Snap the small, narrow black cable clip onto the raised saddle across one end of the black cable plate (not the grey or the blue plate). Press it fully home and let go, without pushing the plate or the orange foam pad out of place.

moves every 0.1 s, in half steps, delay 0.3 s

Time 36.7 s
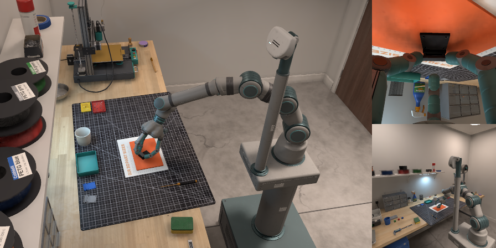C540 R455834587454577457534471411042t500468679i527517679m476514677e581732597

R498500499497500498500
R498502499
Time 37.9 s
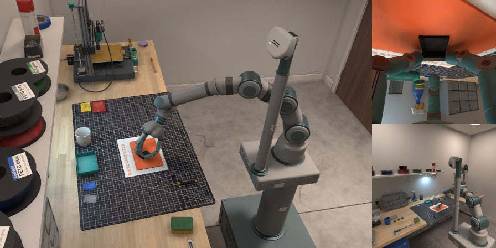C540 R455835587454576454534468412042t500468679i527517679m476514677e580733598

hold
Ri496493498
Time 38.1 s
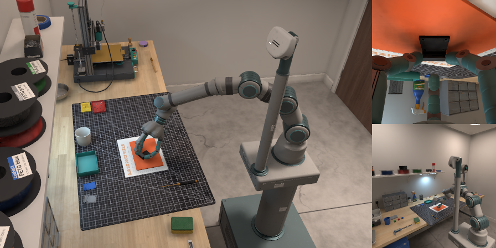C540 R455835587454576454534468412042t500468679i527517679m476514677e580733598

hold
hold
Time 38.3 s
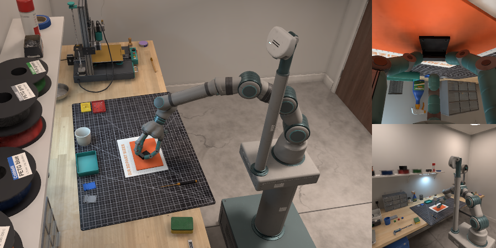C540 R455835587454576454534468412042t500468679i527517679m476514677e580733598

Rt500503499i498497499
Rt500499500i499500500
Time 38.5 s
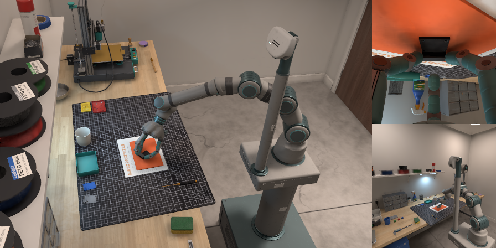C540 R455835587454576454534468412042t500468679i528517679m476514677e580733598

Rt500498500i502501500m498501500
Rt500498500
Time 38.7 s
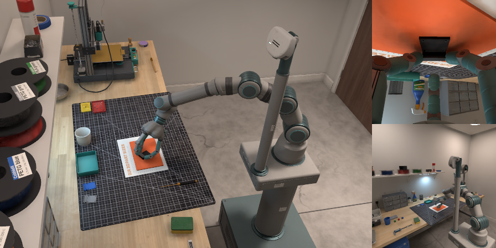C540 R455835587454576454534468412042t500468679i528517679m476514677e580733598

hold
hold
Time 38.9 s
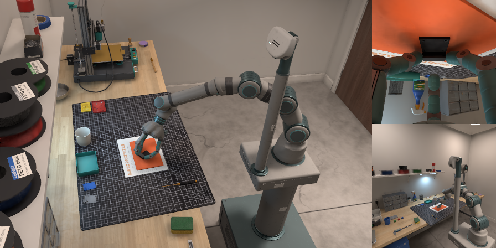C540 R455835587454576454534468412043t500467679i528518680m476514677e580733598

hold
Rm499501501
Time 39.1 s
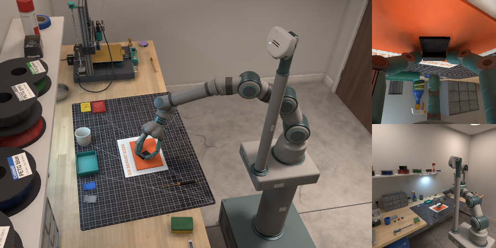C540 R455835587454576454534468412045t500466679i529518680m475514677e580733598

Rm498501501
Ri500499499m497502501
Rm497501501
Rt500497500i503501500m495503501
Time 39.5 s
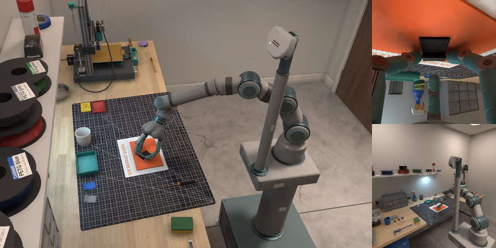C540 R455835587454576454534468412047t500466679i530518680m474515677e580733598

hold
hold
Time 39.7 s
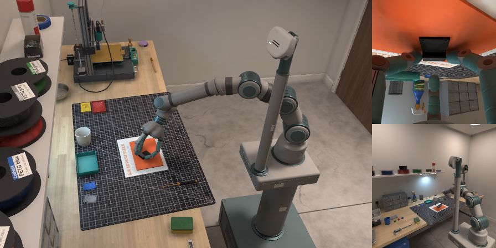C540 R455835587454576454534468412048t500466679i530517679m472516678e580733598

hold
R500496500
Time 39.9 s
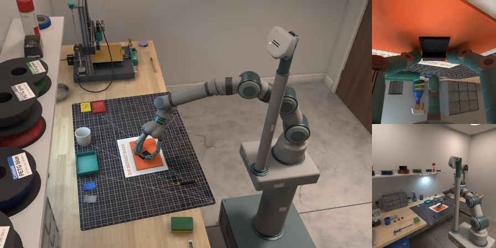C540 R455835587454576454534468412050t500465679i530518679m471517678e580733598

R502492501
R502488501
R502486501
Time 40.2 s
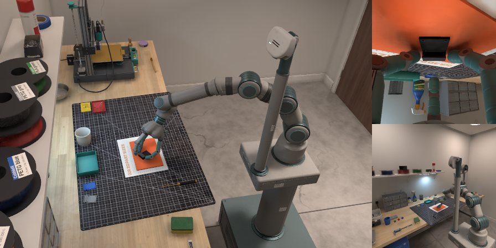C540 R455835587454576454534468412055t500463679i532519679m468519679e580733598

R502486501
R502488504
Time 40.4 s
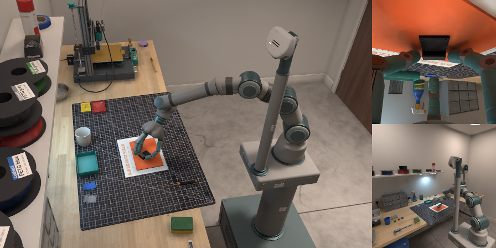C540 R455835587454576454534468412055t500463679i532519679m468519679e580733598

hold
R502498501
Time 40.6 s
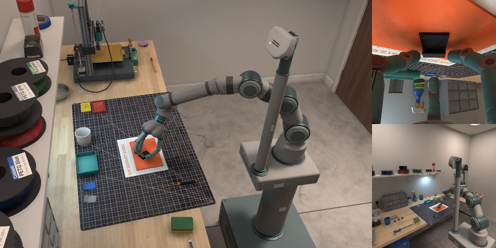C540 R455833587454576454534468412055t500463679i532519679m468519679e581732598

hold
hold
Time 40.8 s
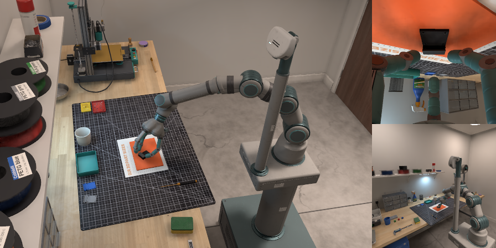C540 R456832588454576454534468412055t500463679i532519679m468519679e581732598

hold
R500502500t500506500i495497500m504498500
hold
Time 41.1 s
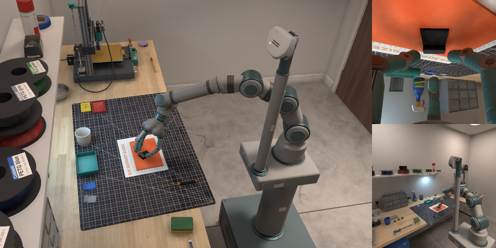C540 R456831588454576454534468412055t500463679i532519679m468519679e581732598

R502502501t500506499i495497499m504497500
R502502501t500506499i495497499m504497500
R502504501t500506500i495497500m504497500
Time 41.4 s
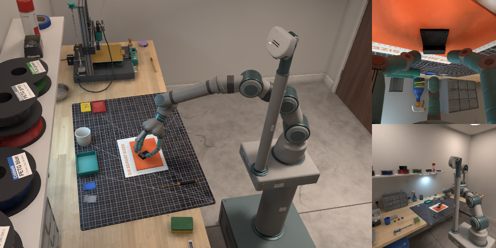C540 R456832588454576454534468412053t500464679i532518679m469518679e581732598

Rm504498500
R502502501t500505500i496498500m504498500
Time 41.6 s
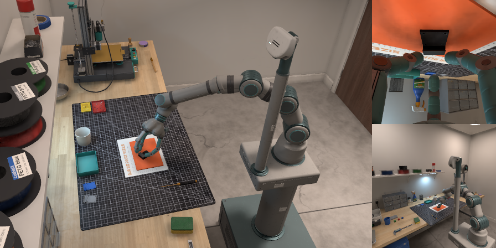C540 R456832588454576454534468412044t500469679i527516679m472516679e581732598

R502502501501500498500t500505500i495497500m504498500
R500502500t500505500m504498500
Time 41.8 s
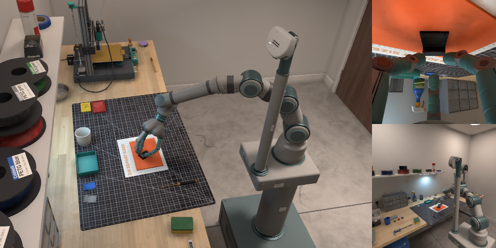C540 R456832588454576454534468412038t500473679i525514679m474515679e581732598

R500502500t500505500i496497500m505498500
R502504501t500505500i495497500m505497500
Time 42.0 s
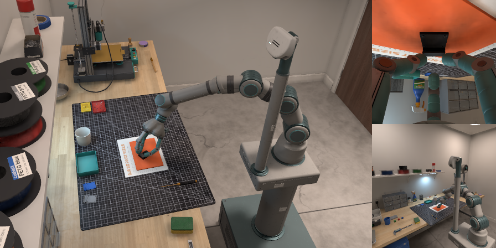C540 R456833588454576454534468412031t500476679i522513679m477513679e581732598

R502504501t500505500i495497500m505497500
Rt500505500i495497500m505497500
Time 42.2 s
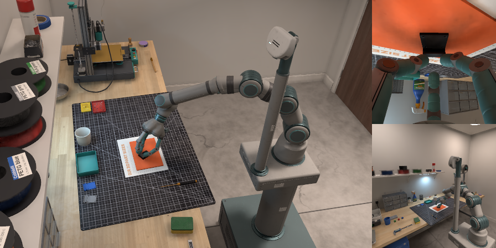C540 R456833588454576454534468412025t500480679i519511679m479512679e581732598

R502504501t500505500i495497500m505497500
R502506501t500505500i495497500m505497500
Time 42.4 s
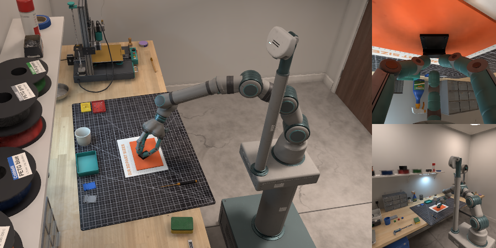C540 R456833588454576454534468412018t500483679i517509679m482510679e581732598

R502508501t500505500i495497500m505497500
R503512499t500505500i495497499m505497499
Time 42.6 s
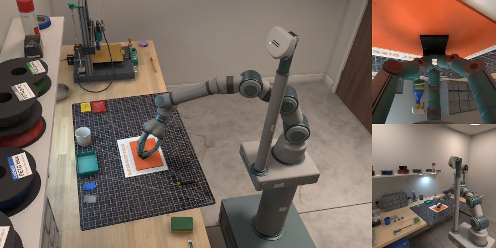C540 R456834588454576454534468412012t500486679i514508679m485509679e581732598

R503514499i496497499m505497499
R503520499t500501500i498497499m503498499
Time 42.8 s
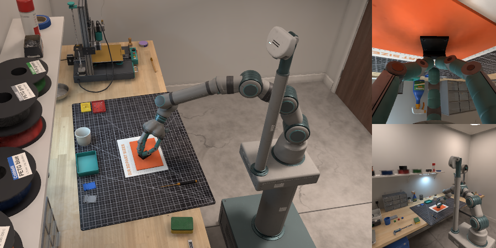C540 R457834589454576454534468412006t500489679i511507679m487507679e581732598

R504526498t500513492i482487487m519488487
R504530498t500525482i467478470m534480470
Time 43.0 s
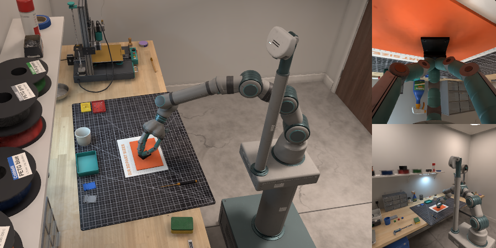C540 R456834589454576455534468412000t500493679i508507680m490506680e581732598

R506534497t500533474i459473456m542475456
R509536496500500496500m541475457
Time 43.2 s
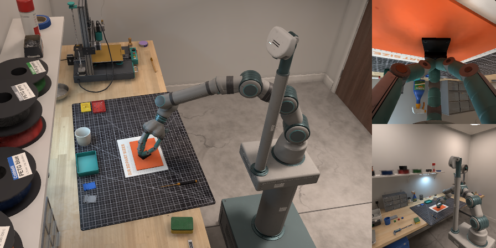C540 R456835589453576455534468412000t500494678i507508680m490507680e581732598

R510538494i461472458
R510540494
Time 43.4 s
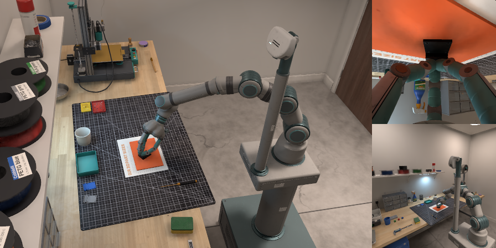C540 R456835590453576455534468412000t500496677i506508679m492506679e580733599

R510542494m541474458
Rt500530477
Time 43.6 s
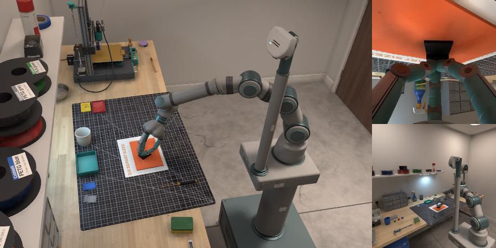C540 R456835590452575455534469411000t500497676i505509678m492507679e580733599

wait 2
R511530493
R511516493
R509498492
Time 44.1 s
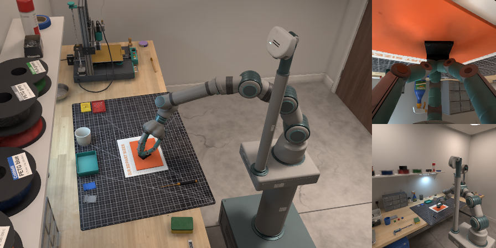C540 R456835590452575455534468412000t500498676i505509678m492507679e580733599

R508480493t500530476
R504464500
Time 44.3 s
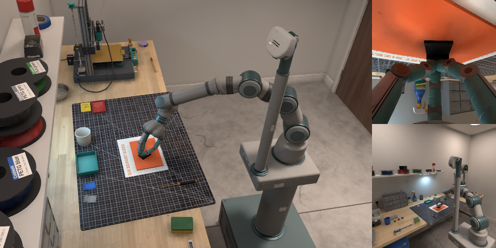C540 R456835590452575455534468411000t500497676i505509678m492507679e580733599

R502458504
R502476504
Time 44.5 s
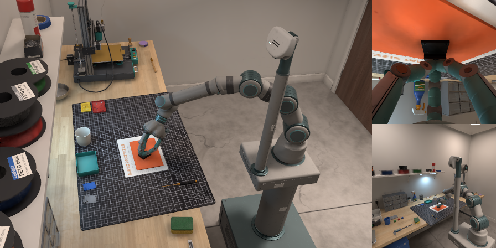C540 R457835589454576455534468412000t500496677i505508679m492506679e581732598

hold
R500500500
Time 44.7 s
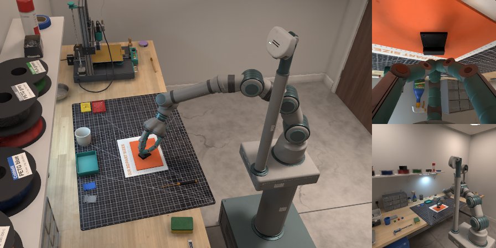C540 R457831589454576455534468412000t500496677i505508679m492506679e582731598

hold
Rt500529477i463474461m538477461
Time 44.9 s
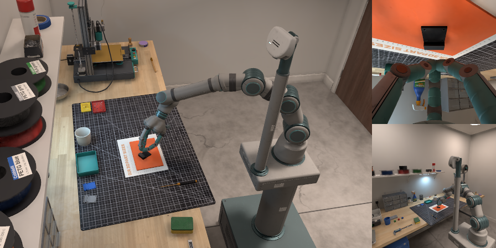C540 R458828590454577455534468411000t500496677i505508679m492506679e583729598

Rt500523482i468478469m533480469
R503486502t500513490i477483479m525485479
R508460507t500468509i517507505m485509505
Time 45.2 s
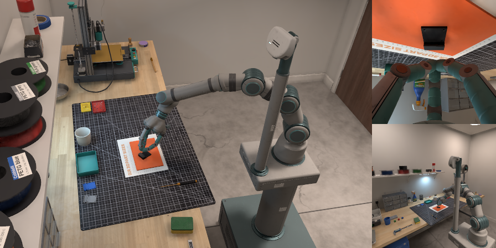C540 R458828590454577455534468412000t500496677i505508679m492506679e583730598

R513440514t500419509i569538508m441535510
R519436520t500408503i580546504m421547504
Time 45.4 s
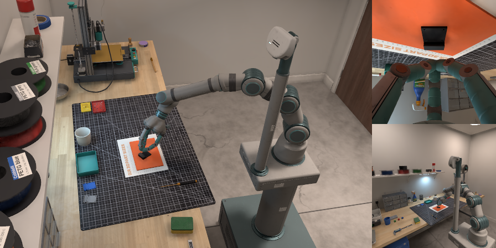C540 R458828590455577455534468412000t500495677i506507678m492506679e583730598

R522446522t500436492i566538493m433539493
R520454521t500471491i531517490m466519489
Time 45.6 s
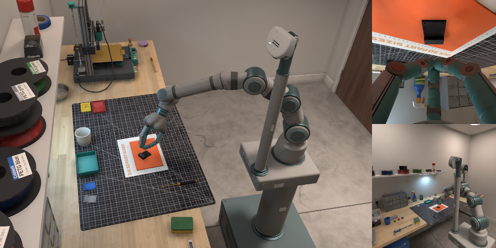C540 R459822591454576455534468412017t500478683i513509681m486508681e585728598

R518468517
R513480510
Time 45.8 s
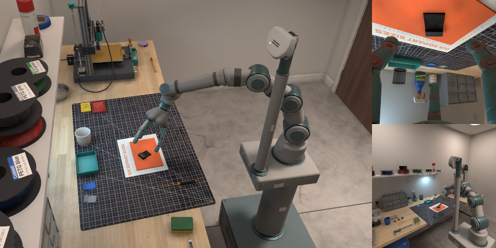C540 R461816593454576455534468411153t500410685i573544687m428543688e588724598

R506490506t500500499i501500499m499500499
Rt500501500
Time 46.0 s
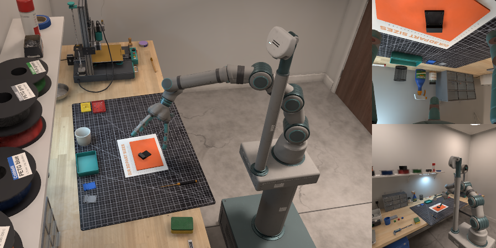C540 R463811595454576455534468411185t500394679i590554680m410553681e591722599

hold
Ri500499500m500499500
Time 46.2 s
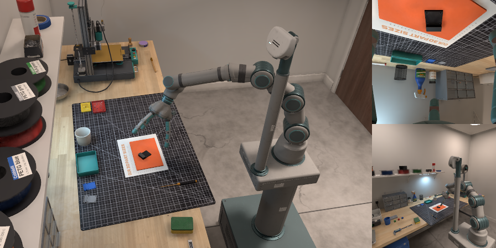C540 R465810596454577455534468412185t500393679i592554679m408554679e593721599

hold
Rt500501500
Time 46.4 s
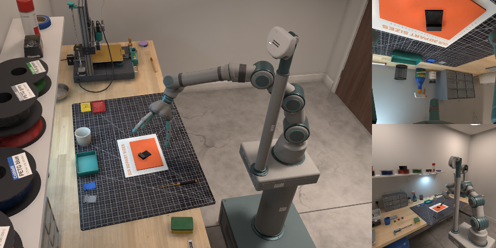C540 R465809596454577455534468412185t500393679i592554679m408554679e593721599

hold
hold
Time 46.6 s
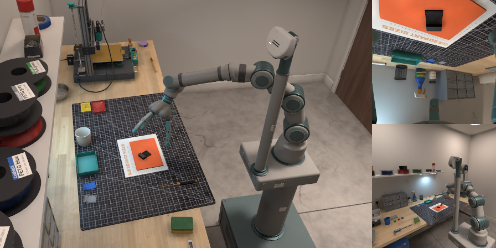C540 R465809596454577455534468412185t500394679i592553679m408553679e593721599

hold
hold
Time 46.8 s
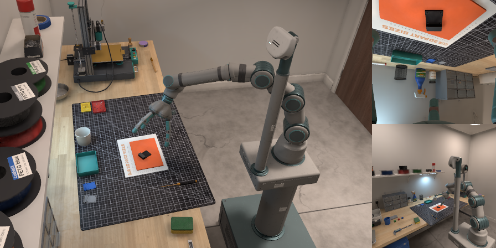C540 R464809596454577455534468412185t500394679i592553679m408553679e593721599

hold
hold
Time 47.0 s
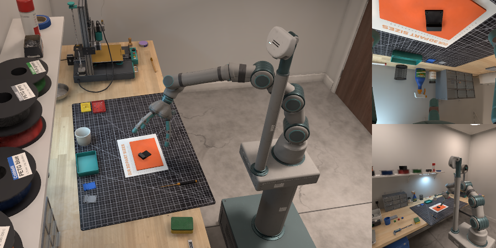C540 R464809596454577455534468412185t500395679i592553679m408553679e593721599

done
